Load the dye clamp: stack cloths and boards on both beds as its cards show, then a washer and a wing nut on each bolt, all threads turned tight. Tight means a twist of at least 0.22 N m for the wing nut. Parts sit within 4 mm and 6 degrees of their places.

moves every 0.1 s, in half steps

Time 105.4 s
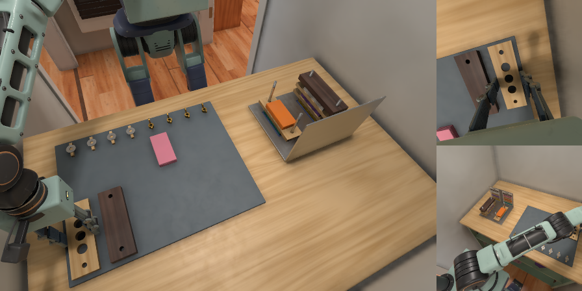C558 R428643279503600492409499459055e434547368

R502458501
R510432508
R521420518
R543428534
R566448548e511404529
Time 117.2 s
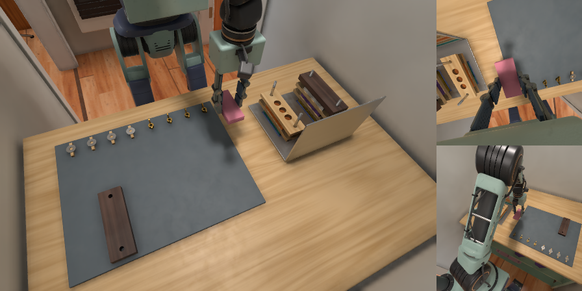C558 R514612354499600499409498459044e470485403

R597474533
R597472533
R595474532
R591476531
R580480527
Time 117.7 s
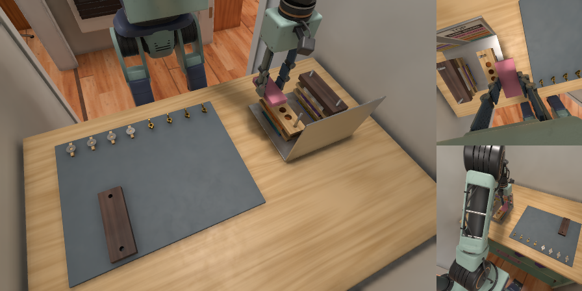C558 R540604363499600499409499459044e483486406

R561492520
R547516516e525520489
R538538513
R530544510
R521536507
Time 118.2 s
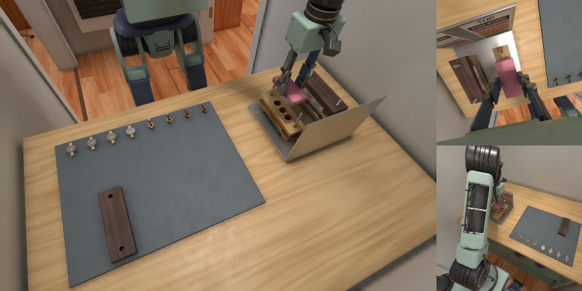C558 R554610367499600499409499459044e491492404

R509520503
R502506501
hold
hold
R500518500
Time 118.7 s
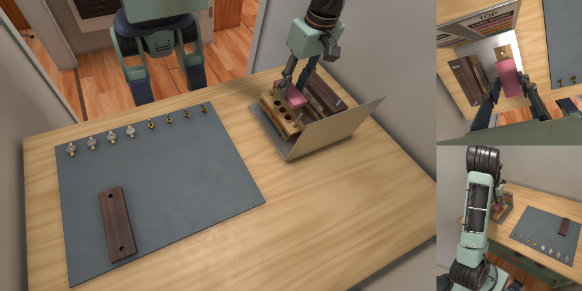C558 R555612367499600499409499459044e492493404

R500540500
R500560500
R500566500
R500554500
R500530500
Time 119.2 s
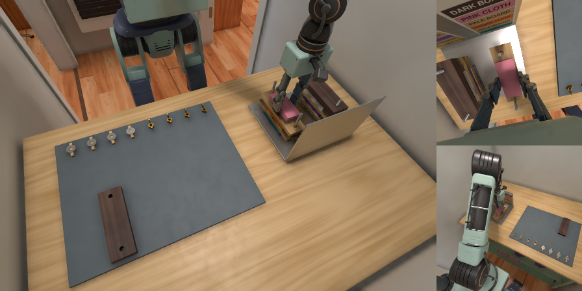C558 R555626367499600499409499459044e497500400

R498512499
R498504499500500500517
hold
R500500500
hold
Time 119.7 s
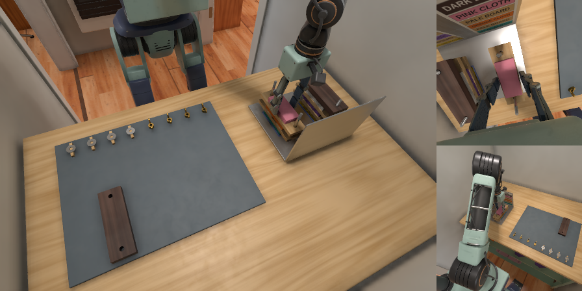C558 R555628367499600499409499459056e497501400

hold
hold
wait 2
R498482499
R493462496
R478450484
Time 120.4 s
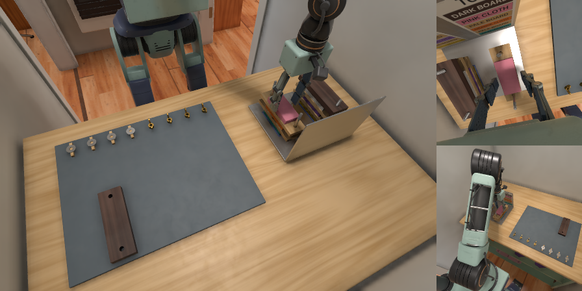C558 R553623367499600499409499459061e496499401

R460452469500498500506
R440470452
R424490443
R417502438502502501500
R418508436e449504470
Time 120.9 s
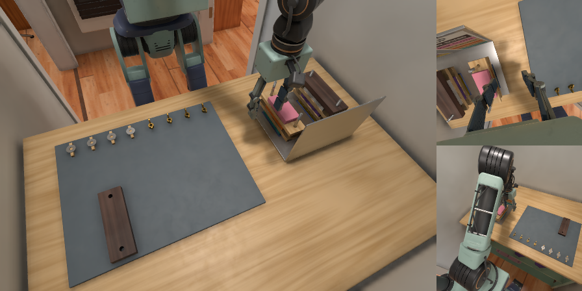C558 R537618354500600499409499459067e484494398

R416510436
R416512436
R418512436
R420510437
R417510438
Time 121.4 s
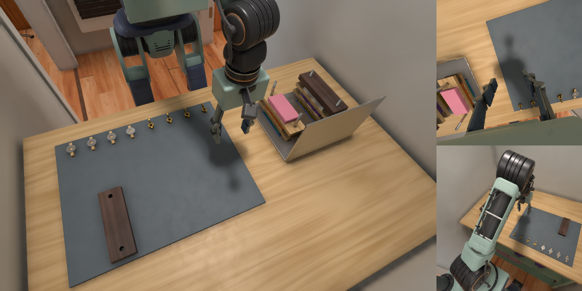C558 R512621335499600500409499459067e471497390

R417512438
R419512439
R418512436
R418510436
R417512438
